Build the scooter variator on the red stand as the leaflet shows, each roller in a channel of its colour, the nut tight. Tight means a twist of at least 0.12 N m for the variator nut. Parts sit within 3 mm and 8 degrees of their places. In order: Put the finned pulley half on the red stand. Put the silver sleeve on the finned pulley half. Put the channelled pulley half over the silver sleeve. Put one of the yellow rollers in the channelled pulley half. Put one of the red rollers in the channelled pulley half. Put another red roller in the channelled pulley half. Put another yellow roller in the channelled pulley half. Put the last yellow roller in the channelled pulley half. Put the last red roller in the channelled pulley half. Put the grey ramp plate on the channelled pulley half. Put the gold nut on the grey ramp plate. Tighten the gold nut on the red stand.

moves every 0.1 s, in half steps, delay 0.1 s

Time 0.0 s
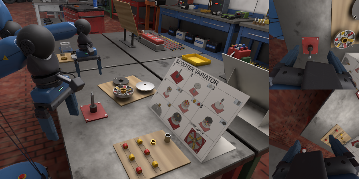C530 R458594359513599500526496597094e375563366 L450611478509600495595493530094e365560477

hold
B501500500
B505500501
R500500500 B510500503
B515500504
B519500505
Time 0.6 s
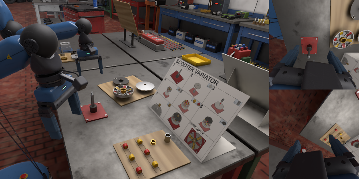C530 R461593361513599500525496597094e379563367 L453611480509600496595493531094e369560478

B523499506
B526499507
B529500507
B531500508
B532499508
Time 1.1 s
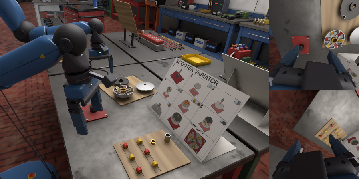C530 R478594367513599501522496597094e396563371 L466611486509600496594493533094e382560482

B533499509
B534500509
B533500508
B531500508
B529500508
